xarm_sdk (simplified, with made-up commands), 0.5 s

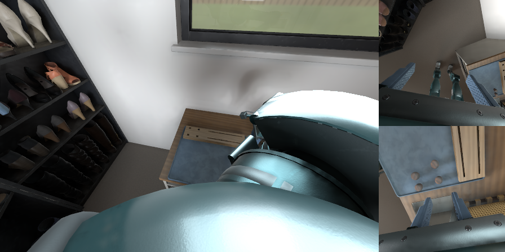R 154 -525 179, 0 0 -100, 59 -81 0, 42. L 527 169 497, 0 0 -100, 0 -100 0, 110. Base. Head -42 47. Camera 89 -53 672, 51 -46 -73, -67 -74 0
right.set_servo_cartesian([154.2, -525.3, 179.0, 179.8, 0.2, 35.8])
right.set_gripper_position(326)
left.set_servo_cartesian([526.5, 169.0, 496.6, 180.0, 0.0, 0.0])
left.set_gripper_position(850)
base.move(0.0, 0.0, 0.0)
head.move(-42.0, 47.0)

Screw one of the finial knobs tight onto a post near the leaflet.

right.set_servo_cartesian([154.0, -515.0, 77.0, 179.8, 0.1, 35.9])
left.set_servo_cartesian([526.5, 169.3, 495.5, 180.0, 0.0, 0.0])
base.move(-0.1, -0.1, 0.0)
